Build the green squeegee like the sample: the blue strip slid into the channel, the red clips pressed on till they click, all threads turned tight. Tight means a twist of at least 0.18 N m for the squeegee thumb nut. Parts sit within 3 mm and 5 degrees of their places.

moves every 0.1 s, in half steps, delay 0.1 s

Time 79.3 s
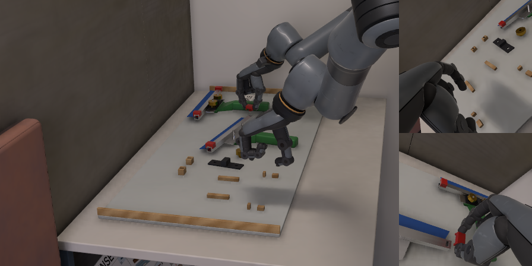C521 R530649686500600503430498572006t517531623i525562625m506545564r486543556e632570676 L526637558500600500588500453030t518485608i527422609m506456575r487460567e561544468

R499502491503500498500
R500502490503500498500
R500502490504500499500
R499502491
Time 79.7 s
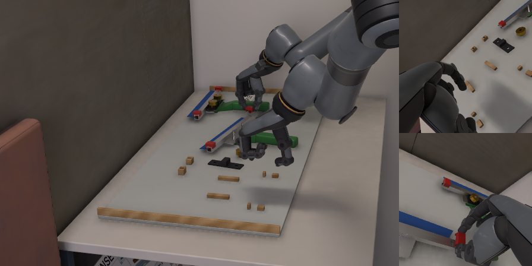C521 R529649684502600506430497571006t516531623i525562625m506545564r486543556e631570676 L526637558500600500588500453030t518485608i527422609m506456575r487460567e561544468

R498504494502500499500
R499506496
R499510498
R500512500
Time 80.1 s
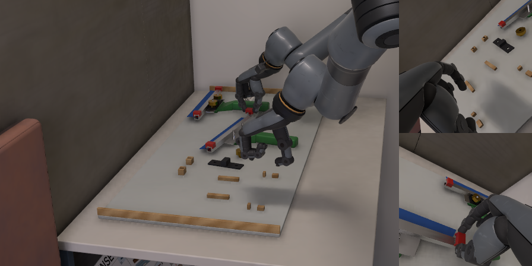C521 R529650683502600507430497571006t516531623i525562625m506545564r486543556e630571675 L526637558500600500588500453030t518485608i527422609m506456575r487460567e561544468

R500510500
R500510500
R500510500
hold
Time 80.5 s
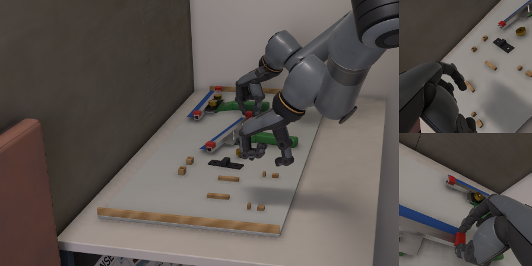C521 R529653683502600507430497571006t516531623i525562625m506545564r486543556e629572675 L526637558500600500588500453030t518485608i527422609m506456575r487460567e561544468

hold
R502500499
hold
hold
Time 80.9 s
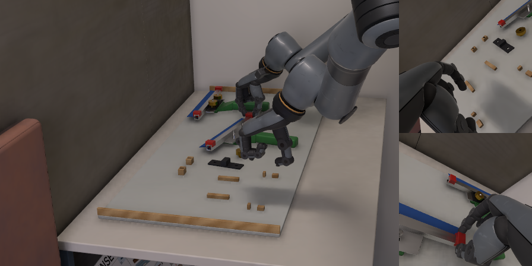C521 R529653683502600507430497571006t516531623i525562625m506545564r486543556e629572675 L526637558500600500588500453030t518485608i527422609m506456575r487460567e561544468

hold
Rt502508498i499491497
Rt501501500i500498500
Rt500499500i500501500
Rt500499500i500502500
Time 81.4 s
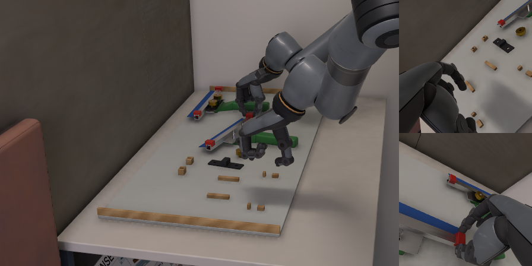C521 R529653683502600507430497571008t516529623i525563625m506545564r486543556e629572675 L526637558500600500588500453030t518485608i527422609m506456575r487460567e561544468

Rt500498500i500502500
Rt500498500i500502500
Rt501494500i501506500m500499503r500499503
Rm500500506r500498506
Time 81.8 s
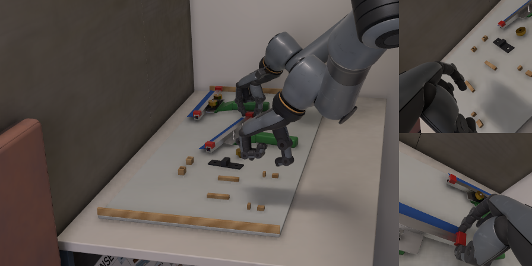C521 R529653683502600507430497571012t516527623i525566625m506545564r486543557e629572675 L526637558500600500588500453030t518485608i527422609m506456575r487460567e561544468

Rm500500506r500498507
Rm500500506r500498506
R500494500m500499505r500499505
R500482500m500499504
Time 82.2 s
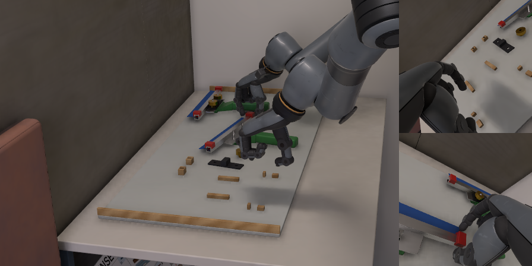C521 R529653683502600507430497571018t516523623i526570625m506544572r487540565e630572675 L526637558500600500588500453030t518485608i527422609m506456575r487460567e561544468

R503474498
R513478494
R521486488m500500501
R524496486
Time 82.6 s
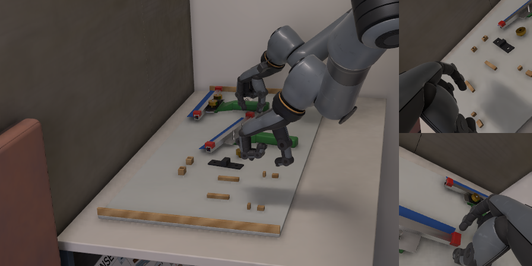C521 R532648681502600507430496571018t516523623i526570625m506543574r487540566e633569676 L526637558500600500588500453030t518485608i527422609m506456575r487460567e561544468

R523506484
R513514491
R503520498
R500520500
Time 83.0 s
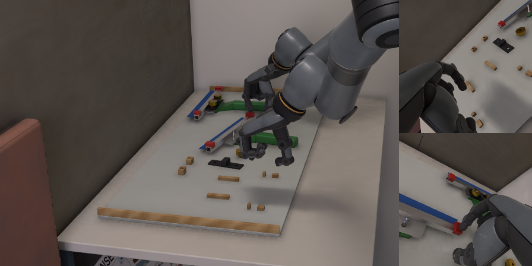C521 R535650679502600507430496571018t516523623i526570625m506543575r487540566e635569677 L526637558500600500588500453030t518485608i527422609m506456575r487460567e561544468

R502520499
R505526497
R507532495
R507540495i500501501
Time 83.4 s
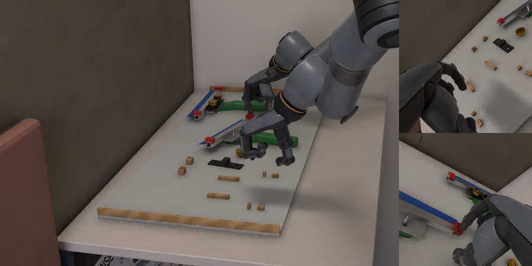C521 R535651679500600508430494571017t516523623i526570624m506543575r487540566e634571677 L527636558499600500588501453030t518485608i527422609m506456575r487460567e561544468

R505544497
R506542498497500492500
hold
hold
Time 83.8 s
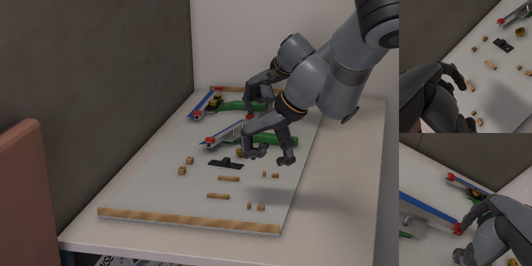C521 R535652679498600509431492572017t516523623i526570624m506543575r487540566e634572677 L527636558499600500588501453030t518485608i527422609m506456575r487460567e561544468

R504516499e496492498
R502492499t500496500i500506501e497478499
R495470496497494492500t500495501i500506501
R490454485498486497500i500506500
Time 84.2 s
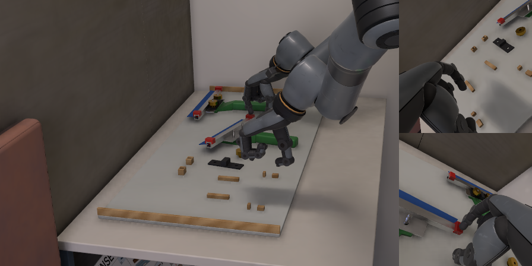C521 R534649679502600508429496570022t516520623i526574626m506543575r487540566e635568677 L526637559500600500588500453030t518485608i527422609m506456575r487460567e561544468

R481466455499466498500i500503500
R470486428499446498500i500499499
R463498418496438498500
R460500418496436498500
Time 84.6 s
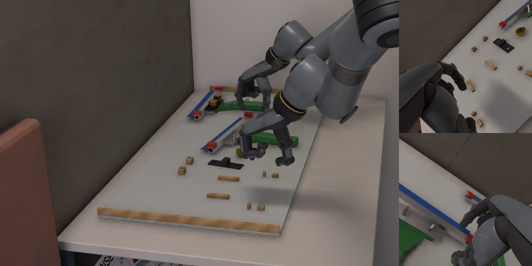C521 R528645665501600506409498541025t516518624i526576625m506543575r487540566e633567676 L526637558500600500588500453030t518485608i527422609m506456575r487460567e561544468

R462500417497436499500e472494490
R463498418497436499500
R464498416497436499500
R465498417497436499500
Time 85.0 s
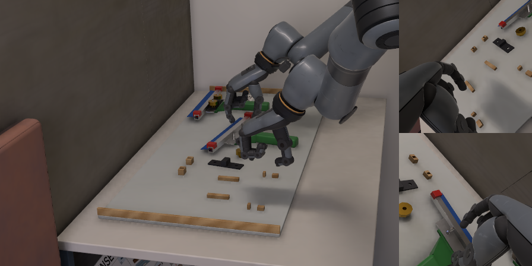C521 R520645647500600504400500493025t516518624i526575625m506543575r487540566e625566673 L526637558500600500588500453030t518485608i527422609m506456575r487460567e561544468

R463500418497436499500
R462500420497436499500
R463500418499436498500
R464500420497438499500
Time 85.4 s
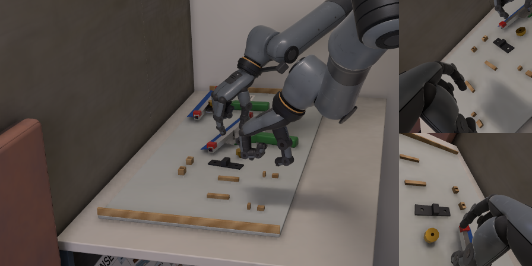C521 R512645629499600502415500447025t516518624i526575625m506543575r487540566e612566666 L526637558500600500588500453030t518485608i527422609m506456575r487460567e561544468

R473504436497450499500
R484508460497468499500
R492506478499482498500
hold
